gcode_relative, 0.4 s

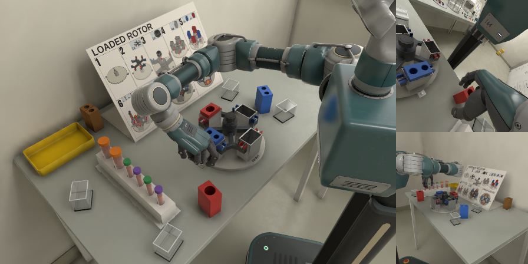R 401 5 919, 0 0 -100, -100 6 0, 57, tips 15 10 125, 24 82 126, 7 83 125, -10 41 66, -22 39 60. Base. Camera 263 551 1583, 17 -69 -71, -97 -23 -1

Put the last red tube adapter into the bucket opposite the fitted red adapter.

G91 G1 X-30.4 Y43.8 Z-4.8 A0.3 B0.0 C35.2 S57.1
